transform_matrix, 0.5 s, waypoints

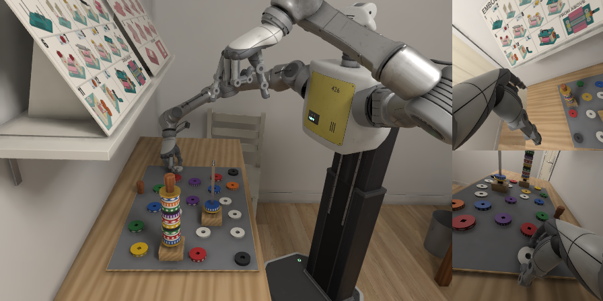R 565 -379 875, -30 18 -94, 61 79 -4, 25, tips 15 21 123, 18 77 123, 7 47 77, -11 43 69. L 588 231 1390, 0 0 -100, -100 0 0, 74, tips 9 10 133, 16 -112 134, 7 -47 80, -11 -43 71. Base. Camera 882 816 1569, -38 -82 -44, -92 40 5
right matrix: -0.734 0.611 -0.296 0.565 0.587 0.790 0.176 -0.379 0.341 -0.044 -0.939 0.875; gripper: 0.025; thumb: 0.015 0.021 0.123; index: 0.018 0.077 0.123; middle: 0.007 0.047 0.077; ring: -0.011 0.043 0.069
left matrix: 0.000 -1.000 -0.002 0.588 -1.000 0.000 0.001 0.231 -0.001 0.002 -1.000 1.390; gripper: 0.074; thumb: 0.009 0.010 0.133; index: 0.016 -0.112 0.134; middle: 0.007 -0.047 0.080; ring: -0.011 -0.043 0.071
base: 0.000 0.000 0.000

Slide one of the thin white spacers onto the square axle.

right matrix: -0.734 0.611 -0.296 0.565 0.587 0.790 0.177 -0.379 0.342 -0.044 -0.939 0.880; gripper: 0.006; thumb: 0.015 0.032 0.120; index: 0.018 0.066 0.121; middle: 0.007 0.047 0.071; ring: -0.011 0.044 0.063
left matrix: 0.000 -1.000 -0.002 0.588 -1.000 0.000 0.000 0.230 0.000 0.002 -1.000 1.390; index: 0.017 -0.113 0.135; middle: 0.006 -0.047 0.081
